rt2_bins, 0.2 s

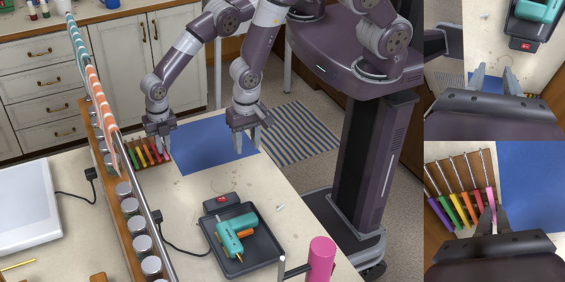R 604 -69 832, 0 0 -100, -100 -2 0, 15. L 429 173 968, -1 0 -100, 100 2 -1, 40. Base. Camera 823 1033 1780, -25 -72 -64, -93 36 -4

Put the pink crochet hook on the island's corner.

0 127 128 126 128 128 128 214 128 128 128 128 128 128 146 128 128 128
